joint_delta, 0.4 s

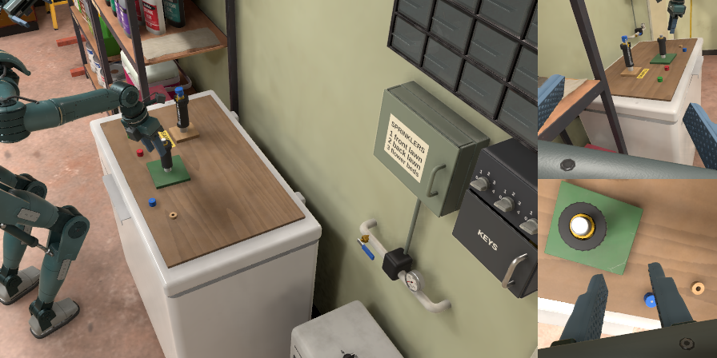R joints 60 119 -70 116 -88 63 -4, 284 -565 152, 25 -13 -96, 7 -99 15, 39. L joints 25 38 7 98 -57 89 -78, 438 229 277, 7 -99 -7, -91 -4 -41, 110. Torso joints 341. Base. Camera -461 -1615 1142, 57 48 -66, 65 -76 1

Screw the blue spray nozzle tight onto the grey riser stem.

R481495433417563530066500
